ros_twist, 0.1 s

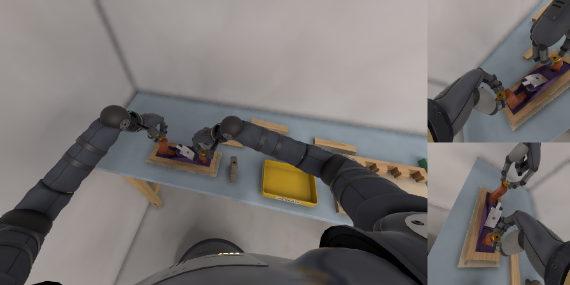R 498 -30 88, -1 0 -100, 65 76 -1, 17, tips 14 31 124, 24 63 125, 6 63 125, -10 42 56, -22 42 51. L 563 132 140, 0 1 -100, -84 54 1, 18, tips 15 -29 124, 24 -62 125, 6 -62 125, -10 -42 56, -22 -42 51. Base. Head -9 55. Camera 123 -12 679, 57 -9 -82, -16 -99 0

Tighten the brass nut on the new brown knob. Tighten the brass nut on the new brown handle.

right_twist: {linear: {x: 0.004, y: 0.000, z: -0.001}, angular: {x: 0.02, y: -0.02, z: -1.96}}
right_gripper: {position: 0.003}
right_thumb: {thumb_x: 0.000, thumb_y: 0.000, thumb_z: 0.000}
right_index: {index_x: 0.000, index_y: 0.000, index_z: 0.000}
right_middle: {middle_x: 0.000, middle_y: 0.000, middle_z: 0.000}
right_ring: {ring_x: 0.000, ring_y: 0.000, ring_z: 0.000}
right_little: {little_x: 0.000, little_y: 0.000, little_z: 0.000}
left_twist: {linear: {x: 0.003, y: 0.003, z: -0.001}, angular: {x: -0.01, y: -0.01, z: -1.94}}
left_gripper: {position: 0.003}
left_thumb: {thumb_x: 0.000, thumb_y: 0.000, thumb_z: 0.000}
left_index: {index_x: 0.000, index_y: 0.000, index_z: 0.000}
left_middle: {middle_x: 0.000, middle_y: 0.000, middle_z: 0.000}
left_ring: {ring_x: 0.000, ring_y: 0.000, ring_z: 0.000}
left_little: {little_x: 0.000, little_y: 0.000, little_z: 0.000}
cmd_vel: {linear: {x: 0.000, y: 0.000}, angular: {z: 0.00}}
head: {pan: 0.00, tilt: 0.00}
